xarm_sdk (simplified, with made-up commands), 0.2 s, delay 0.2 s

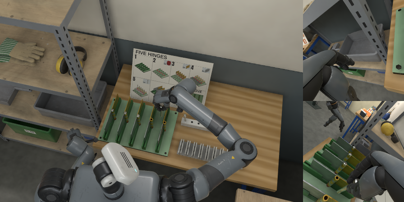R 536 -109 209, -1 0 -100, 16 99 0, 0, tips 17 39 123, 24 53 125, 6 55 125, -14 43 56. L 386 295 55, 0 0 -100, -82 -57 0, 96, tips 17 13 122, 29 -106 123, 6 -107 125, -18 -107 121. Base. Camera -193 -179 1537, 50 8 -86, 11 -99 -3
right.set_servo_cartesian([535.8, -108.9, 209.4, -179.8, -0.4, 170.5])
right.set_gripper_position(0)
right.move_thumb(17.1, 38.7, 123.0)
right.move_index(24.0, 53.3, 124.9)
right.move_middle(5.6, 55.3, 124.8)
right.move_ring(-13.6, 42.8, 56.2)
left.set_servo_cartesian([385.9, 294.9, 55.3, 179.9, 0.3, -55.3])
left.set_gripper_position(850)
left.move_thumb(16.9, 12.7, 122.0)
left.move_index(29.1, -106.0, 123.5)
left.move_middle(5.6, -106.9, 124.6)
left.move_ring(-18.0, -107.0, 121.0)
base.move(0.0, 0.0, 0.0)

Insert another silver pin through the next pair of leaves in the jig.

right.set_servo_cartesian([533.5, -80.6, 202.7, -180.2, -0.1, 170.5])
right.move_thumb(17.9, 45.2, 121.4)
right.move_index(24.2, 49.7, 123.7)
right.move_middle(5.6, 50.9, 122.8)
right.move_ring(-13.4, 42.9, 56.2)
left.set_servo_cartesian([385.4, 294.4, 56.1, 180.0, 0.2, -55.3])
base.move(-0.1, 0.0, 0.0)
